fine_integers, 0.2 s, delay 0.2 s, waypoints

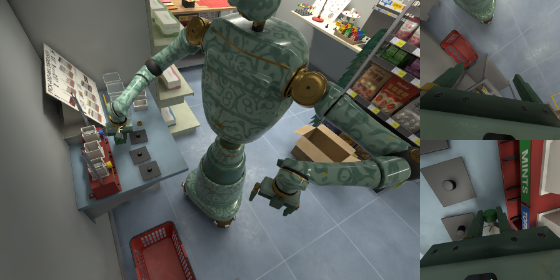R 451 -363 834, 15 -5 -99, 93 -33 16, 28. L 295 357 1025, 0 -1 -100, -34 94 -1, 110. Base. Camera 679 347 1680, -52 -37 -77, -68 73 10
45098,-36253,83357,24573,17353,1464,2840,29488,35734,102516,5461,-30928,103,11000,0,0,0

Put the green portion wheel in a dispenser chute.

44547,-33861,88054,21752,21009,1636,0,29496,35719,102565,5290,-31006,159,11000,25,56,2
